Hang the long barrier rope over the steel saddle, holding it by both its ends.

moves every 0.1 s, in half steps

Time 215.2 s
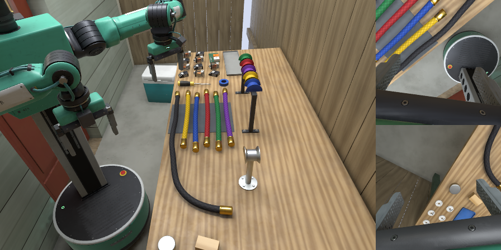C541 R424614370500600499581501559110e337573341 L470619461500600499419500441110e474586552

R496498501 L496498501
L499500496
L502504487500498500500
L504510471500496498500
L508516451498494498497
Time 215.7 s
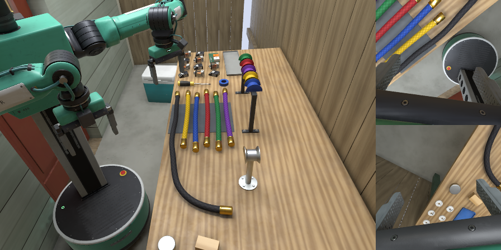C541 R424613370500600499581501559110e337573341 L471620457501600499420500439107e476583550

L515524434498494498500
L520532418497492496496
L522538408495488497500e528452417
L524540405495488497494e526456415
L524540407495488497500e522464410
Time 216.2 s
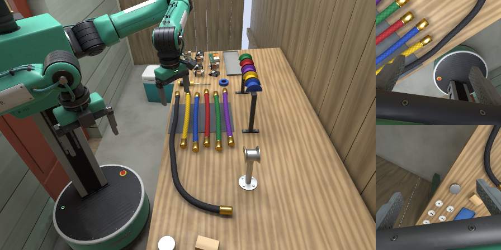C541 R424614370500600499581501559110e337573341 L477630434503600497426500433097e482572532

L524542405495488495492
L524544405495486495500
L524544407495486495491
L524546407495486495500e509492404
L522548410495486495489e505496403
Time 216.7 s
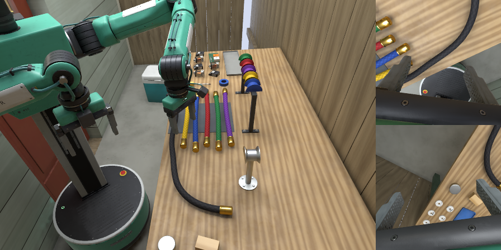C541 R424614370500600499581501559110e337573341 L484643409507600495435500424070e486568507

L522550410495484495500
L523552414495484495489
L523556414494484493500
L524558416494482493490e491524406
L522562418494480493500
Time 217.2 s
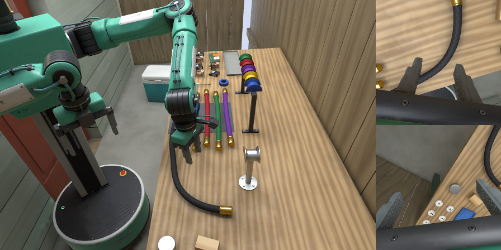C541 R424614370500600499581501559110e337573341 L491658386512599493448500415048e485572482

L523566422494478491496
L521572431496476491500
L518576439496474489500e477550417
L515576454496476489500e475544428
L512570469496478491500
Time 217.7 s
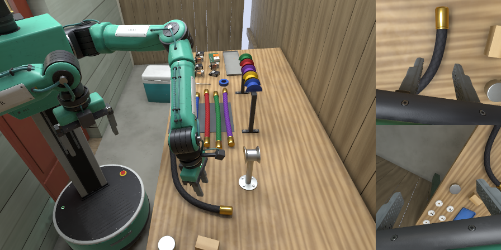C541 R424614370500600499581501559110e337573341 L496679370521597493467501406044e480582460

L507552484496482493500
L503532495497486495500
L500514500
hold
L498498500500500498500
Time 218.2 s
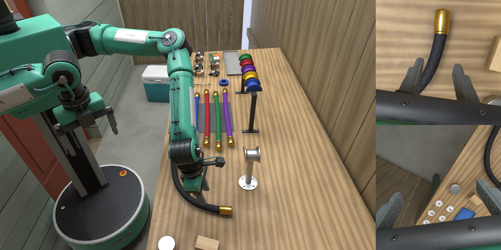C541 R424613370500600499581501559110e337573341 L497685369525597494475500403044e478588455

hold
hold
L498502500
L500508502
L502520502500504500500
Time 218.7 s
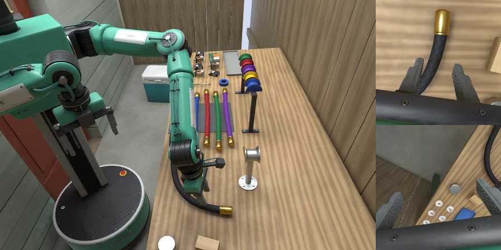C541 R424614370500600499581501559110e337573341 L498687369525597494475500403044e478588455

L506534499500506500500
L509546496500506498500
L511552496e485536478
L512548498
L510540498
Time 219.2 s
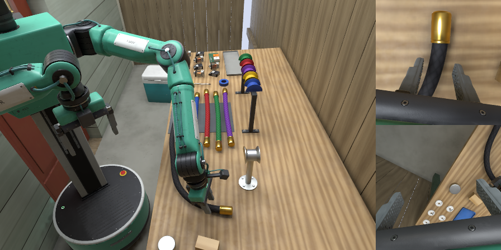C541 R424613370500600499581501559110e337572341 L501700368525596493471501404044e476596452

L504532499
L504520499498500500500
L502510502
hold
hold
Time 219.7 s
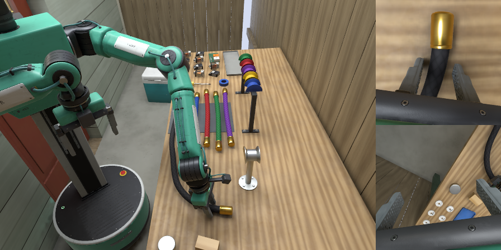C541 R424614370500600499581501559110e337573341 L502704368525597492471500404044e475601451

L496498501500500500460
L496498501500500500460
L496496501500500500464
hold
hold
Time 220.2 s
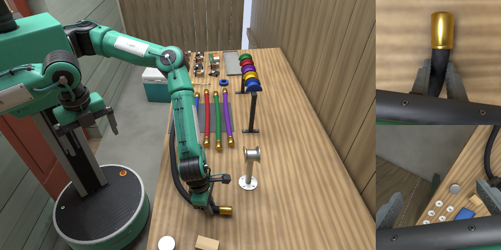C541 R424614370500600499581501559110e337573341 L502704368525597492471500404022e475601451

L498498500
hold
hold
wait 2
L496496501
L494494501
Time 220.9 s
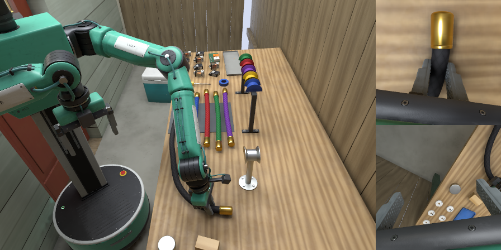C541 R424614370500600499581501559110e337573341 L502704367525597492471500404022e475601451

hold
hold
hold
R499504496502502500500 L500492502
R502510489502506500500 L500484500502502498500
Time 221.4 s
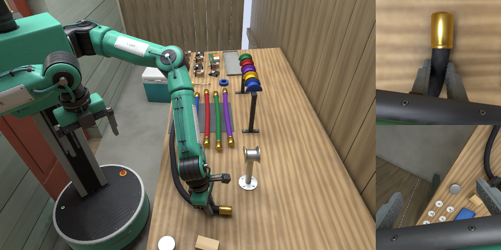C541 R425614369500600500581500558110e337573341 L502703368525597492471500404022e475600451

R508522478504512499500 L498474498500510498500
R514532469508518500495 L493466497499516496500
R517538464510520500500 L493460497499524496500
R519540463508522500495 L489460494497530495500
R519540463508522500500 L486460493494534493500
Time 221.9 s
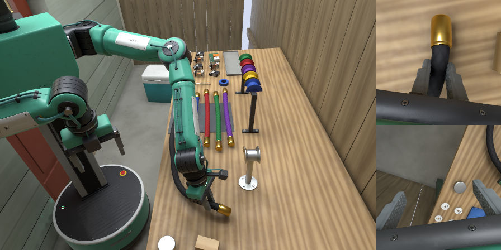C541 R430624360500600507590497543100e338580340 L500695366526595486452500412022e478595455

R520538467510522500493 L482464493494536491500
R518536470510522500500 L482468493494536491500
R516534470508522500494 L480470492494536491500
R517532474508522498500 L476472493492536491500
R516532476508522498493 L476474493490536492500
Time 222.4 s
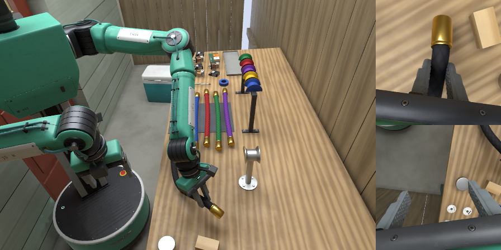C541 R436633352502599516597494523080e341587341 L496688364527592471426500433022e481590461

R516530478508520500500 L474476493490536492500
R516528480508520500494 L472478493491536494500e506488517
R514528481510522500500e518518511 L470480492489536494500
R512528481510522498493 L470480492489536494500
R515524483508520498500 L468480492489536496500
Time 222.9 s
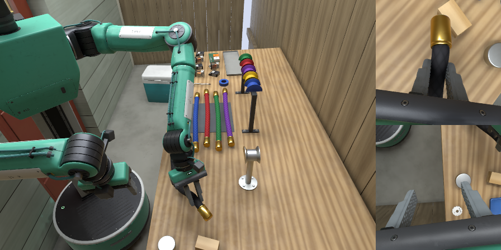C541 R440642347506597524600493504067e344592343 L489683362520587455408500460022e483587467

R516526489508520500495 L466484495489536496500
R514524491508522500500 L464486495491536498500
R513524491508522500496 L462488495491536498500e508522517
R513524491510522500500 L460488494491536498500
R515524493510522500500 L459490498492538500500
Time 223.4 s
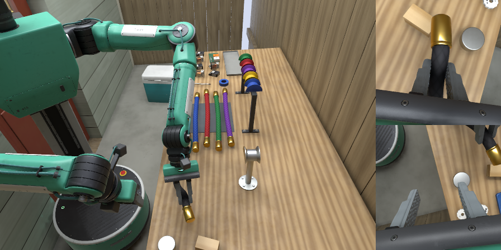C541 R445649344510594531599495484058e347597346 L480680360504582444400500493022e485589473

R513524495508522500500 L457492499496538501500
R513518495508522498500 L457492499498538500500
R512518498510522498500 L455492499498538500500
R512518500510522500500 L455492501498538500500
R511516504508520500500 L458494503500536500500
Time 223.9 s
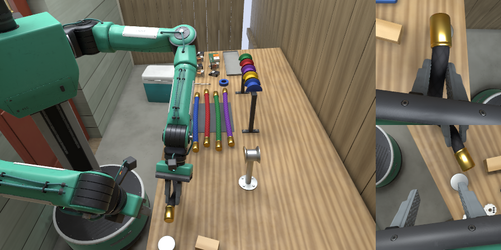C541 R450654343517591537593497464058e350602349 L469679360485582444404500527022e486592475

R511514506508520500500 L460496504500534500500
R507510505508516500500 L464496505500530500500
R505508505506514499500 L470496504500524500500
R503506504504510499500 L478496502500516500500
R498502502502506500500 L486496501500510500500
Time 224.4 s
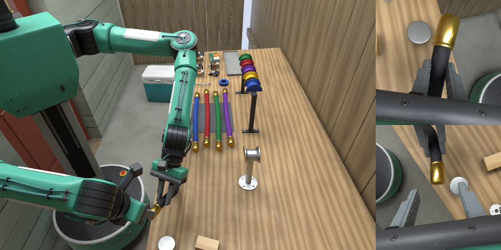C541 R452657344522589540588500452058e351605350 L462679361473582449412500547022e486597476

L492496502
R496498503
hold
R496498501
hold
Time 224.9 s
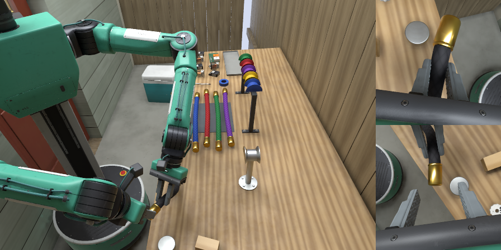C541 R453658344522589539588500452058e350605350 L462679361472582449412500548022e486598475

hold
hold
hold
R491504506502502500497
R487512509504506497496
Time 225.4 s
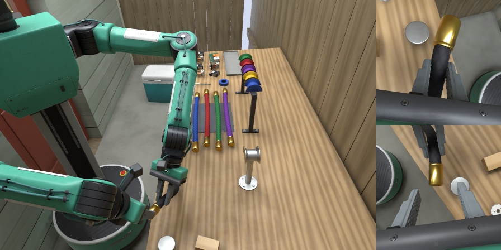C541 R452658345523589540587500451054e350605349 L462679361472582449412500548022e486598475

R488522513507512494500
R493528516511516494500
R501542524511518494500
R510552529509516494497
R514552530
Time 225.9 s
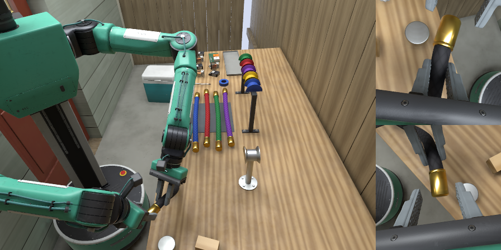C541 R453669350532584543580500439051e344615347 L462679361472582449412500548022e486598475

R513544526502502498500
R508532521
R505522513
hold
hold
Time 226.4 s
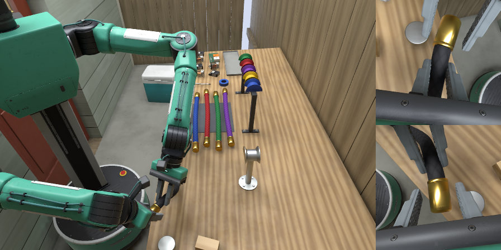C541 R456676354533584543579500439051e347620351 L462679361472582449412500548022e486598475

R496498501
R496498501500500500460
R496498503500500500460
R496496503500500500462
hold
hold
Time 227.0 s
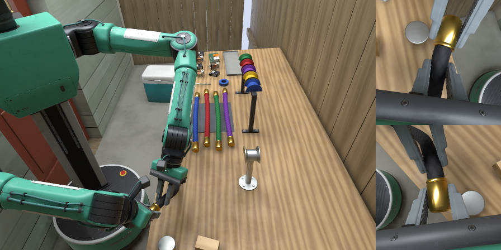C541 R456676354533584543579500439029e347619351 L462679361472582449412500548022e486598475

R496498501
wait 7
R493496504
R493494504
hold
hold
hold
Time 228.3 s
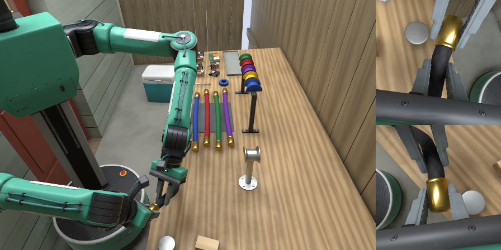C541 R455676354533584543579500439029e346620350 L462679361472582449412500548022e486598475

L498498500500500500528
hold
hold
hold
L497496505
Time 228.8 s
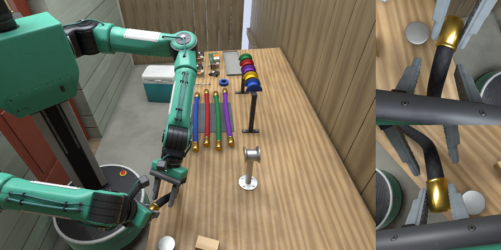C541 R455676354533584543579500439029e346620350 L462679361472582449412500548050e486598475

L500488508
L504476520
L509464535
L515456554
L518454576502498500500
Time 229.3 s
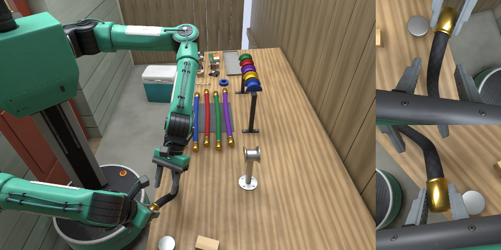C541 R455676354533584543579500439028e346620350 L465671370472582449412500548050e488595484

L517458593504496499500e510468582
Re507494503 L514464601508492498500
L513472605512490500500
L512480608514488499500
R496498501 L508486611516486499497
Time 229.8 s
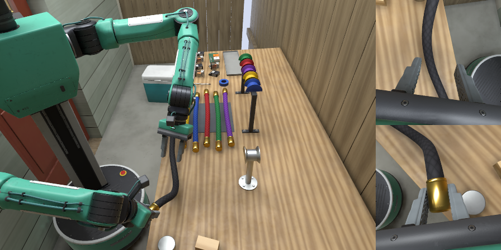C541 R455676354533584543579500439028e346619350 L470664398478586454408497539050e489587509

L506490611516486499500
L504494611518486500500
L503496614518484500500
L501498614520482498500
L499500615520482498500
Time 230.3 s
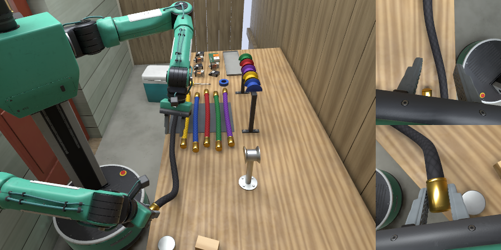C541 R455676354533584543579500439028e346619350 L471663427485593465403493524047e483587535

L498502613520482500500
L498504613520482500500
L496504613520482498500
L495504615520482498500
L493506614520482500500
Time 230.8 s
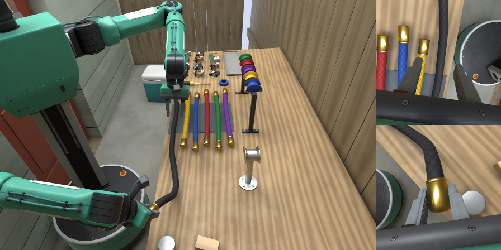C541 R455676354533584543579500439028e346619350 L471664457490597479401491506047e471591558

L493506614522482500500e441520571
L491508614522482498500
L490508612520482498500
L488510613520482500500
L488510613520482500500e428512558
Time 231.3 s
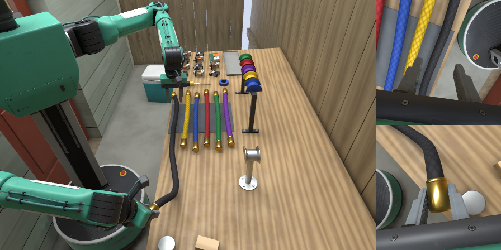C541 R455676354533584543579500439028e346619350 L470667487493600496401492488047e453596577

L488510613520484498500e423512554
L486512613518484498500e420506549
L484514613518484500500e421496545
L484516613518484500500e422490540
L485518609516486499497e425484534
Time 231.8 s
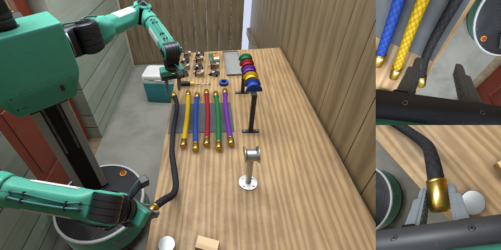C541 R455676354533584543579500439028e346619350 L467671517493599510404496473046e430597591

L484520609516486499500e423484532
L483524606514488499500e429484525
L485530605512490500500e431482522
L487532595508494498500e438484517
L489534578e457484509
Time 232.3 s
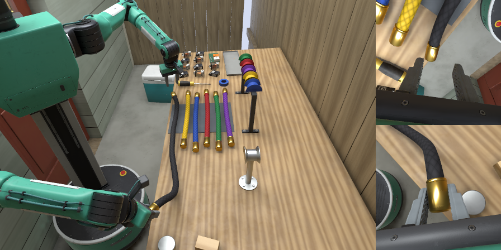C541 R455676354533584543579500439028e347619351 L463679544493598519407500464044e410592598

L493532557e480478504
L497522535e500474500
L496514519e508478498
L498506509e508488498
hold
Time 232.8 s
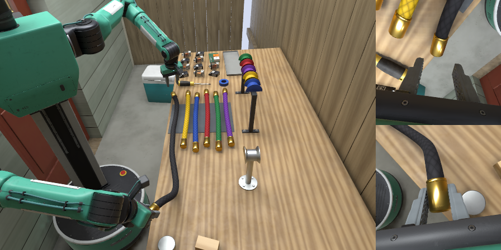C541 R455676354533584543579500439028e347619351 L463684551493598519407500465044e407587599

hold
hold
L497504496
L499514496500502500500
L500530498500506500500
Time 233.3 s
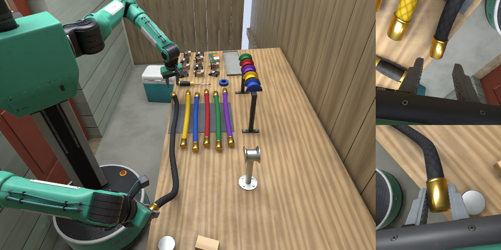C541 R455676354533584543579500439028e347619351 L463686551493598519406500466044e408588599

L498544500500510500500e525516495
Re503502504 L495554505500508500500e524520495
L494556509e521522494
L494550509e521518494
L494540509e517516494
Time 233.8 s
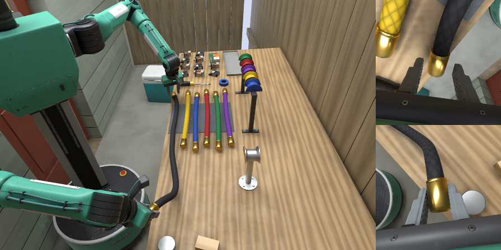C541 R455676354533584543579500439028e347619351 L463700552494598520405500470044e414592597

L495528507e511516496
L497518505
L498508502
hold
L496498501
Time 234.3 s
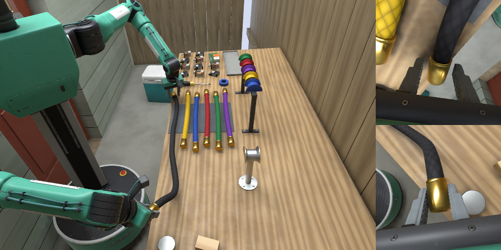C541 R455676354533584543579500439028e346619350 L463704553494598520405500470044e415594597

L496498501500500500460
L496498501500500500460
L498498500500500500460
L498498500500500500490
L498498500500500500490
L498498500500500500490
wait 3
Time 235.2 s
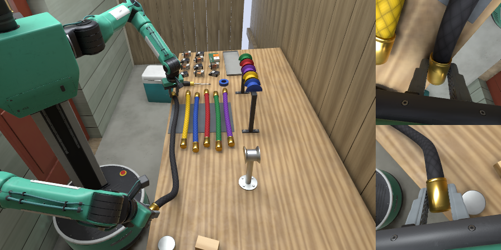C541 R455676354533584543579500439028e346619350 L463704553493598520405500470029e415594597

hold
R498492500 L498492500500502500500
R498486500 L498482500500504500500
R500476500 L498468500500508498500
R500466500 L498456500500510498500e485478505
R502452500500498498500e504486501 L500438500500514500500e480472504
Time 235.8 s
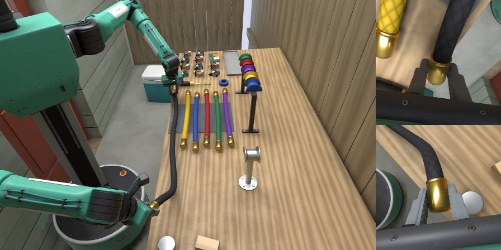C541 R456672354533584543579500439028e347617350 L463699553495598520403500475029e413590598

R502442500e509470496 L502426500500518500500e476466503
R504432499502496500500e514460497 L504410499500524500500e475458505
R505424497e516456501 L505400497500526500500e467456501
R505418497500496500500 L509392496500526500500e468456502
R507416494 L513390493500528500500e475460499
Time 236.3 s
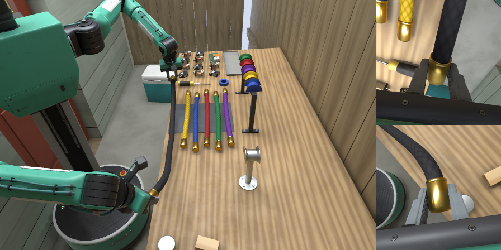C541 R458655354532584544581500442028e349608349 L465675552499598520400500496029e404579599

R507418493500496500500 L518392490500528500500e483466497
R508418490500496498500 L525392485502528500500e492472500
R510420490495496495500 L533396481502526498500e505480497
R510424488491498494500 L540400477501526496500e519482494
R511426483486498491500 L547402472499524494500e527488494
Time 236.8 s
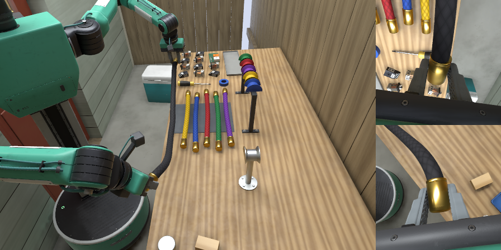C541 R461634351532585542583496445028e353596350 L473647547506598521402501521029e402572598

R512430481483498487500 L554408466500522492500e542496494
R514436479478498484500 L561416461500520488500e551502492
R516440476476500482500 L567422458502520487500e565502487
R515444474474500481500 L572428455501518485500e574502481
R515448474471502479500 L578432451501514485500e581504477
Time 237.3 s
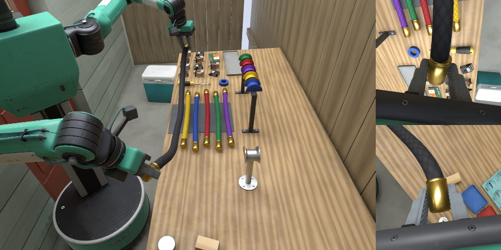C541 R466618345543587525582474449028e351586348 L491625536519596519408510539029e416572595

R517454474471504479500 L580440451501512485500e581506475
R519456472471504479500 L583444448501510484500e585508468
R519460472471504479500 L585450446501508484500e588508462
R519464472473506479500 L586456444499508484500e587514458
R518468470475508479500 L589460445501506484500e588516451
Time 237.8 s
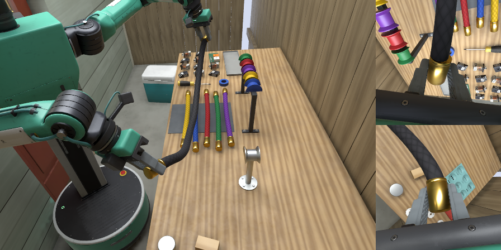C541 R472608338559581501573447456028e347580346 L513612522533593516414522547029e438574586

R518472470476508480500 L591464445501504485500e587520448
R519474472478508480500 L590468443499504486500e588524439
R519478472480508482500 L590472443499502486500e583530436
R519480472480508484500 L590474443499500486500e582538430
R518482470480508484500 L592476442500500488500
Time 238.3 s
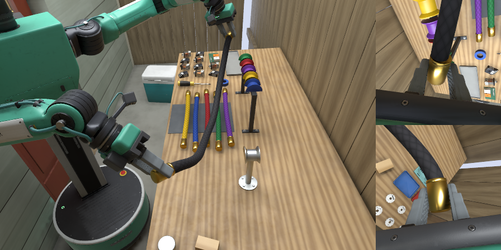C541 R478602330571568481560428464028e346578345 L538604506543589515418531549029e460581570

R520484469482508483500 L592480442500500488500
R520488469485508485500 L592482440500498488500
R519490472487508486500 L592484442500498490500
R519490472489506488500 L590488443500500490500
R519492472490504490500 L589490445
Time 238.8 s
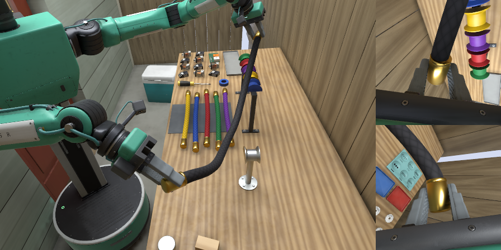C541 R484600322577556468548417471028e349579347 L564601490550585515421537548029e478591546

R517494474492504491500 L585492446498498492500
R514498477494504493500 L576494452
R512498481497504495500 L565494460501500494500
R509496484497502496500 L553494469
R506496489 L538494478
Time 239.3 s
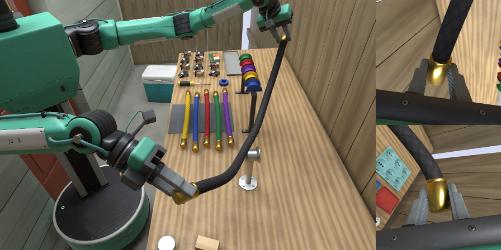C541 R490600315578550464543414474028e354581351 L583601478552584515422540548029e487594522

R501496494 L523494485
R497496496 L513494493
R496496499 L504494497
L498494500
hold
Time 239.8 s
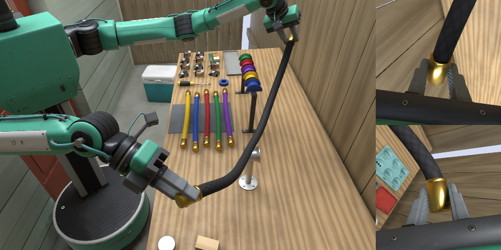C541 R491600314579550464543414474028e356582353 L588601475553583516422541548029e488593516

hold
hold
hold
L494494501
R493496504
